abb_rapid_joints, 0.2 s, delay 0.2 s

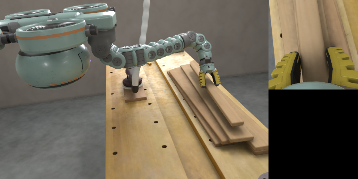R joints 3 31 -15 1 -31 -36 -74, 735 29 114, 6 -55 -83, -100 -10 -1, 45. Torso joints 619. Camera 481 -1178 644, -9 91 -40, 99 5 -11
MoveAbsJ [2.7,30.7,-15.2,1.2,-31.3,-35.8,-74.4], vmax, fine, tool0;
g_MoveTo 44.9;
Set_torso [619.1];

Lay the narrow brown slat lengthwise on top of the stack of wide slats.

MoveAbsJ [2.4,30.9,-15.0,1.4,-31.3,-36.1,-75.1], vmax, fine, tool0;
g_MoveTo 35.8;
Set_torso [601.9];
